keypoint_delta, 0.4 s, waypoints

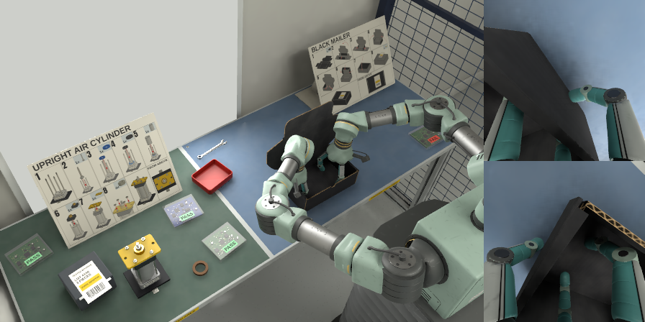R 359 1300 1111, -1 100 0, -82 -1 -57, 74, tips 0 -45 147, 39 21 146, -39 23 147. L 187 1308 1022, -4 100 6, -83 0 -56, 6, tips 0 15 133, 10 -6 127, -2 -6 126. Base. Camera 1318, 1 75 67, 100 -2 0

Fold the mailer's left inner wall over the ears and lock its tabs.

R500477501510497505497501502t500497500i503503501m495503500 L499500499506499502496499495t500497498i497502498m503503497 B500500500
